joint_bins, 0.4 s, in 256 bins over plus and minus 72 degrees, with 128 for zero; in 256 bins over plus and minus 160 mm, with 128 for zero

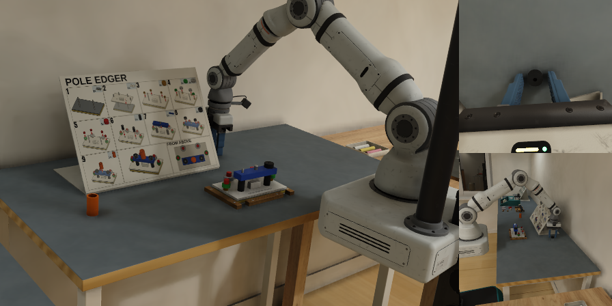R joints -2 52 84 0 44 -70, 684 19 17, 0 0 -100, -95 31 0, 39. Torso joints 510. Base. Camera -563 1262 614, 65 -68 -33, -70 -71 8

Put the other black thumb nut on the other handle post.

128 128 128 128 128 128 0 128 128 128 128
